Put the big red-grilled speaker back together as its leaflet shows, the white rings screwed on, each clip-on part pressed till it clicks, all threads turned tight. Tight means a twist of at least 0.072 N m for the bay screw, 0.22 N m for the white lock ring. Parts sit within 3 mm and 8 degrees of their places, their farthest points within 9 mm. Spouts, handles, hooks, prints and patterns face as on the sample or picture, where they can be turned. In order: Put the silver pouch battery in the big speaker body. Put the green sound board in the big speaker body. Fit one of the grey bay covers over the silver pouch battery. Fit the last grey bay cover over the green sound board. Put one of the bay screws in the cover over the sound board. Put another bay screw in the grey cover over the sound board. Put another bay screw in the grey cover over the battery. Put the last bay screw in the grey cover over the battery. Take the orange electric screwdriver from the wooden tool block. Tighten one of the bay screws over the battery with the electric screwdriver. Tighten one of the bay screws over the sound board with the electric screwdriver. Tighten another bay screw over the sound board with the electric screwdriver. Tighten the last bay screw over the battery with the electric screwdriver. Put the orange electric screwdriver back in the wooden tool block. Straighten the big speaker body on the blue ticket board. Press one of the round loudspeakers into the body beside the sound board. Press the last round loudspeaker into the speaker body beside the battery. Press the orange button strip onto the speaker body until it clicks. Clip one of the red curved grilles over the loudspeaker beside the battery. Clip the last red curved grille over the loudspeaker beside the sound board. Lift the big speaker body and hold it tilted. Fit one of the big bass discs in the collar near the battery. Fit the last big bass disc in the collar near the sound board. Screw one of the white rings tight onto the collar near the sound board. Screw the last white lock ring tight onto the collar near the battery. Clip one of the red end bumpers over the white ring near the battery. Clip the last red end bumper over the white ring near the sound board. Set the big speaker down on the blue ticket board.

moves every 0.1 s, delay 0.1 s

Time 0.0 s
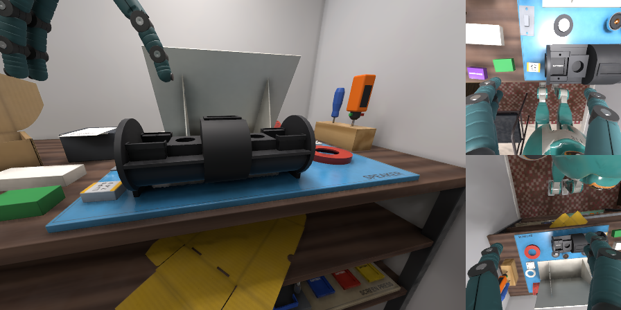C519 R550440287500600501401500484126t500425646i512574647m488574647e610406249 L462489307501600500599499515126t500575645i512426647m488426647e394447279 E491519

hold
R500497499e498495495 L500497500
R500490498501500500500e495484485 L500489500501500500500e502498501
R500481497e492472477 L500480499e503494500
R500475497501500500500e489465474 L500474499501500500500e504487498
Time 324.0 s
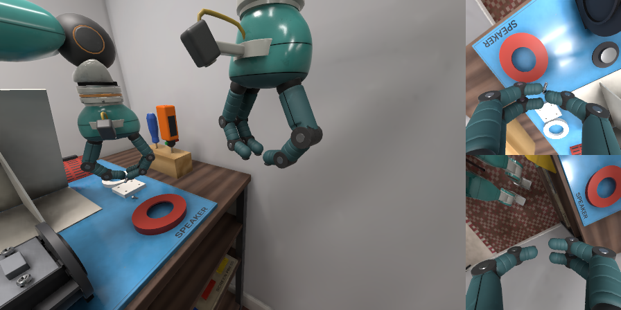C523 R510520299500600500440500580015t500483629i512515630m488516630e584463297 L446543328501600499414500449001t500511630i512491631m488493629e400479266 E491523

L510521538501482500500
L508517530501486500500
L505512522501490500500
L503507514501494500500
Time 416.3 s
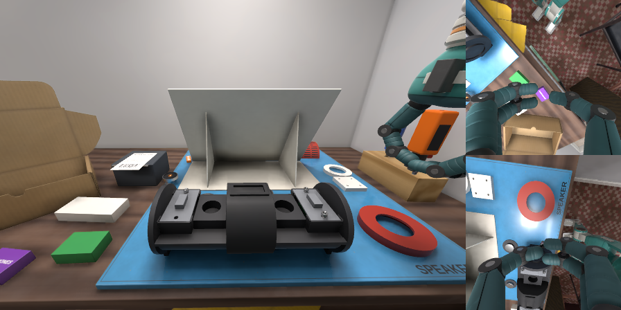C523 R559525302496600504531505405000t500491629i512509631m488505629e627483266 L429518276500600501433500426015t500517629i512485631m488485631e371460229 E491523

R443503496502465500500e463506539
R442503496503465500500e459505538
R442502496503465501500e456500535
R443504496502465500500e453503531
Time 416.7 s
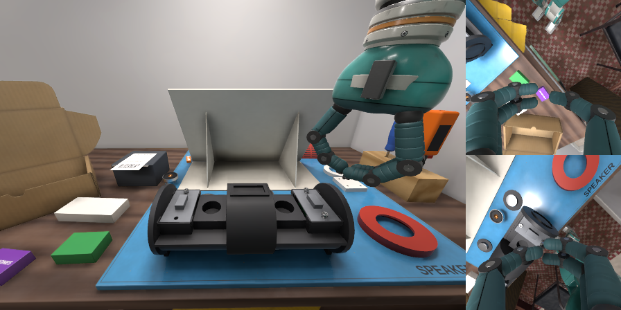C523 R537526300494600505571508430000t500491629i512509631m488505629e614485280 L429518276500600501433500426015t500517629i512485631m488485631e371460229 E491523

R443503496503465500500e450506527
R442503496504465500500
R443503495503466500500
R444502495503466500500
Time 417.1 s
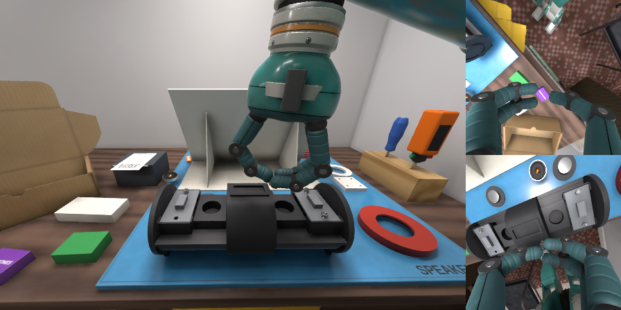C523 R508528298492600506598509483000t500491629i512509631m488505629e585486295 L429518276500600501433500426015t500517629i512485631m488485631e371460229 E491523

R445503496504466500500
R448504496504468500500
R458508497503475500500
R470513499502482500500
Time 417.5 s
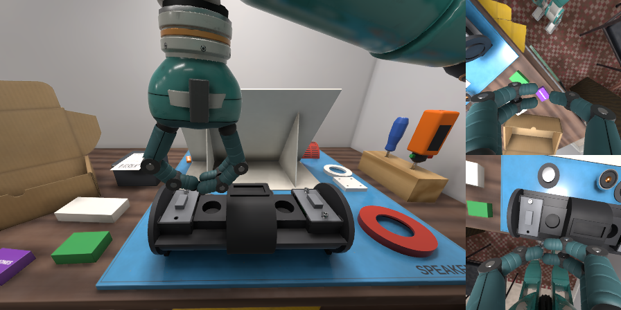C523 R486530296491599507595507530000t500491629i512509631m488505629e565485298 L429518276500600501433500426015t500517629i512485631m488485631e371460229 E491523

R484515500501490500500
R495513500i500496498
R500507501
hold
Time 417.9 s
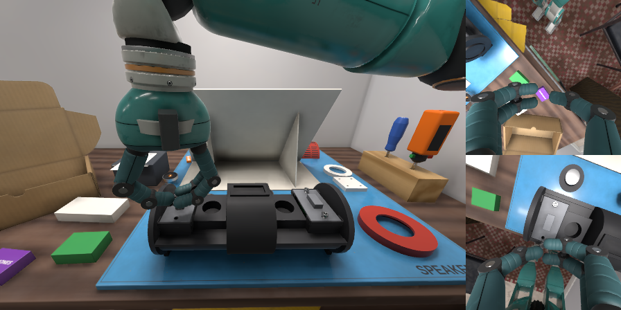C523 R481535297490599507592506538000t500491629i512508631m488505629e561487297 L429518276500600501433500426015t500517629i512485631m488485631e371460229 E491523

R500500500
hold
R500501500
R501504499
R501508498
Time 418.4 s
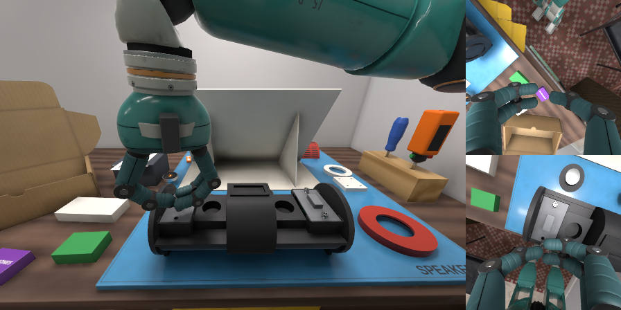C523 R482536296490599507592506538000t500491629i512508631m488505629e561488297 L429518276500600501433500426015t500517629i512485631m488485631e371460229 E491523

R500509498
R499508500
R499505501
R500502500
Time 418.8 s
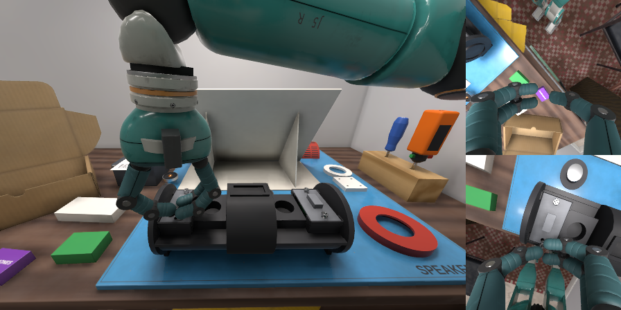C523 R481539296490599507592506538000t500491629i512508631m488505629e561490297 L429518276500600501433500426015t500517629i512485631m488485631e371460229 E491523

hold
hold
R500501501
hold
R499502500
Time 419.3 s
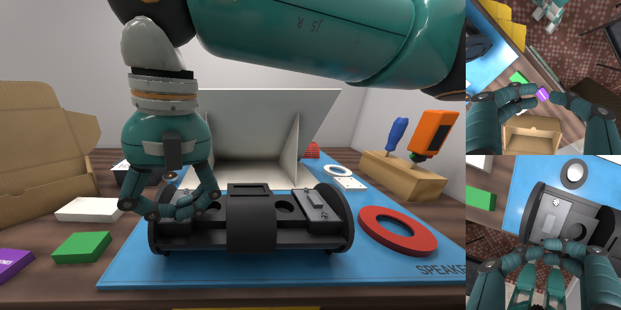C523 R481540296490599507592506538000t500491629i512508631m488505629e561490297 L429518276500600501433500426015t500517629i512485631m488485631e371460229 E491523

R499502499
R500503499
R500503499
hold
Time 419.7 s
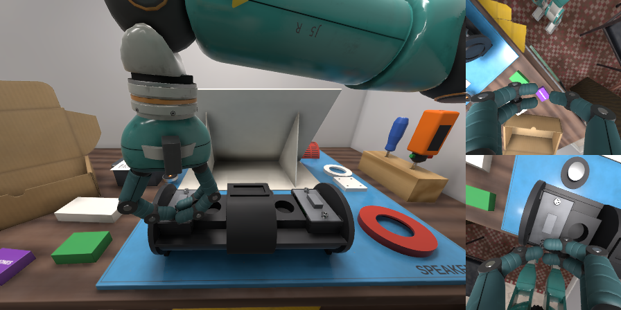C523 R481541296490599507592506538000t500491629i512508631m488505629e561490297 L429518276500600501433500426015t500517629i512485631m488485631e371460229 E491523

R500500500
hold
hold
R500500501
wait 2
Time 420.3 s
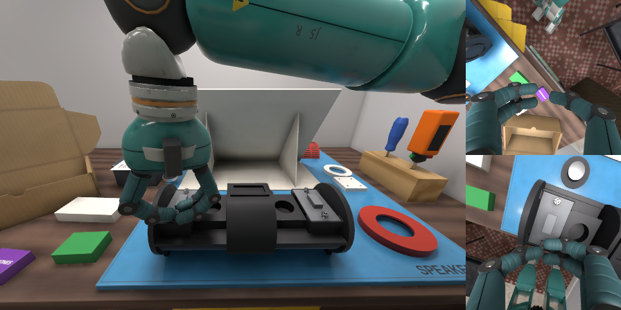C523 R481541296490599507592506538000t500491629i512508631m488505629e561490297 L429518276500600501433500426015t500517629i512485631m488485631e371460229 E491523

hold
R499500500
hold
R499500500
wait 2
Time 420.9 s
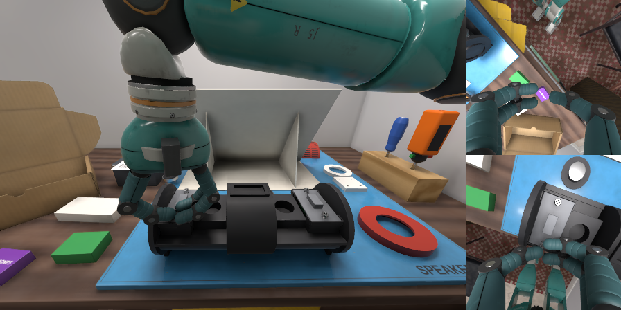C523 R481541296490599507592506538000t500491629i512508631m488505629e561490297 L429518276500600501433500426015t500517629i512485631m488485631e371460229 E491523

hold
hold
R500501500
R500502500
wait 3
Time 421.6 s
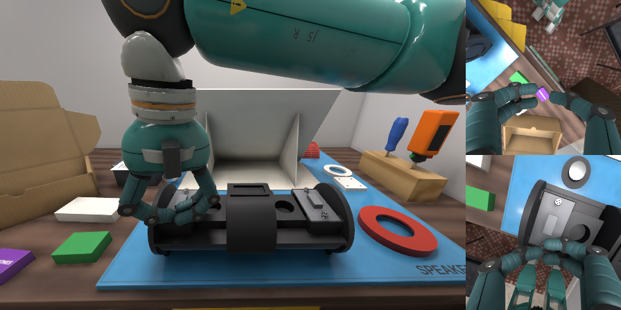C523 R481542296490599507592506538000t500491629i512508631m488505629e561491297 L429518276500600501433500426015t500517629i512485631m488485631e371460229 E491523

R500501500
hold
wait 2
R500501501
hold
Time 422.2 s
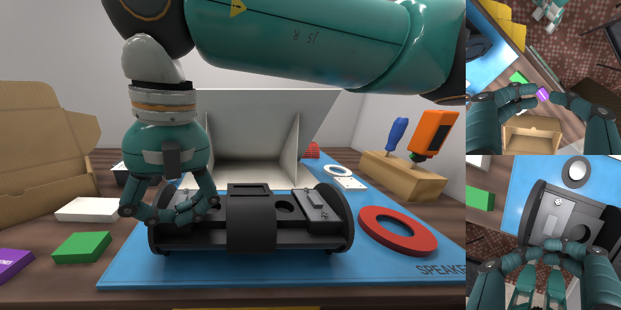C523 R481542296490599507592507538000t500491629i512508630m488505629e561491297 L429518276500600501433500426015t500517629i512485631m488485631e371460229 E491523

R501501500
hold
hold
hold
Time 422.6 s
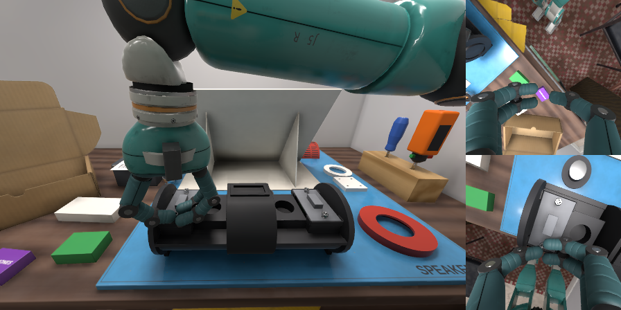C523 R481542296490599507592506538000t500490629i512508630m488505629e561491297 L429518276500600501433500426015t500517629i512485631m488485631e371460229 E491523

Rt500501499i500498499
R500500501t500500499i500500499
Rt500499500i500502500m500502500
Rt500497500i500503500m500503500
Rt500496500i500504500m500505500
Rt500494500i500506500m500507500
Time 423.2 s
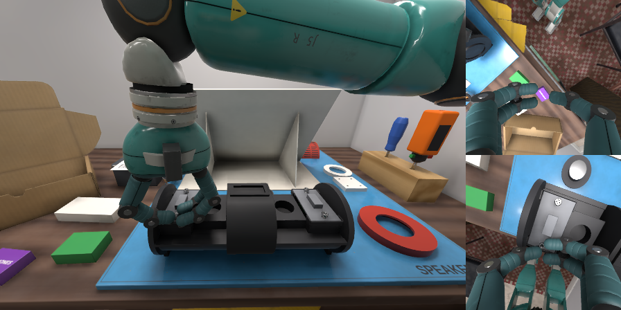C523 R481542297490599507592506538003t500488629i512510630m488507629e561491297 L429518276500600501433500426015t500517629i512485631m488485631e371460229 E491523

Rm500506501
Rt500498500m500505501
Rm500503501
hold
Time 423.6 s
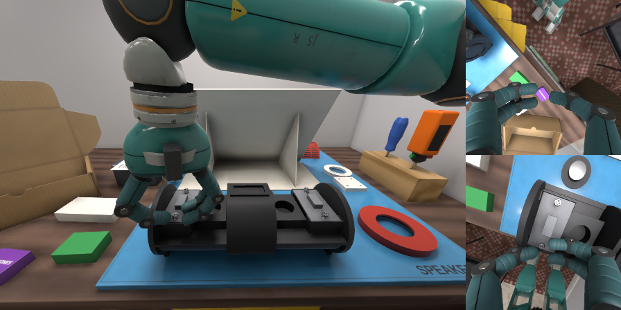C523 R481542297490599507592506538014t500484629i512515630m488514630e561491297 L429518276500600501433500426015t500517629i512485631m488485631e371460229 E491523

Rm500501501
hold
R500498500
R500495500
R500492500
R500489500
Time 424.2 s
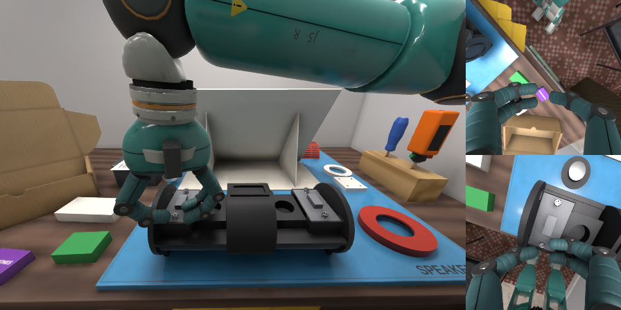C523 R481541297490599507592506538014t500484629i512515630m488515631e561490297 L429518276500600501433500426015t500517629i512485631m488485631e371460229 E491523

R500491500
R500496500
R500499500
hold
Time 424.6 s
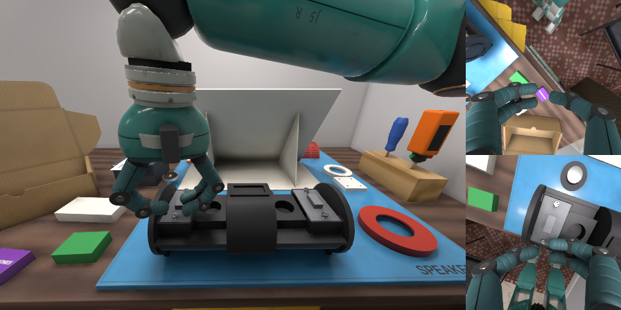C523 R481538297490599507592506538014t500484629i512515630m488515631e561489297 L429518276500600501433500426015t500517629i512485631m488485631e371460229 E491523

hold
R501496499
R501491499
R501483499
R502477499499500499500
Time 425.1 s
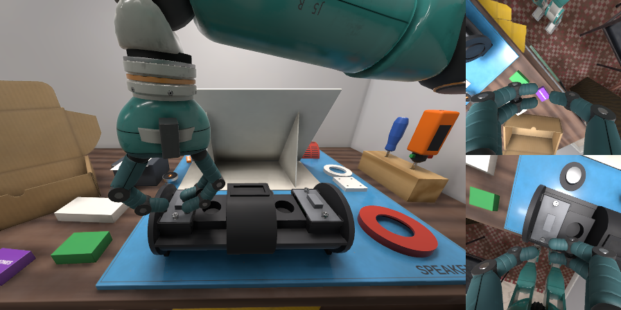C523 R481535296490599507592506538014t500484629i512515630m488515631e561486298 L429518276500600501433500426015t500517629i512485631m488485631e371460229 E491523

R501475501497500496500
R498476502496500494500
R497483501496500493500e486478502
R498490500497500495500e490480502
